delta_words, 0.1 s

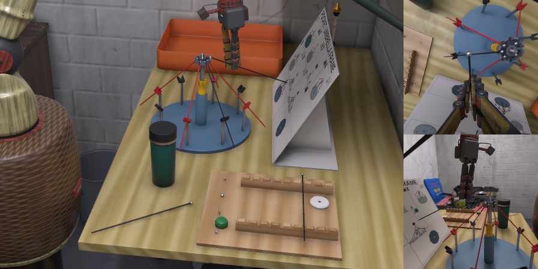R 111 724 1585, 11 99 2, -29 1 96, 1. Camera 1831, 1 52 85, 100 -2 0

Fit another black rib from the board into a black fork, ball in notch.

R left 5 down 8 away 54 tipnear 4 ccw 9 tipleft 12 close 1
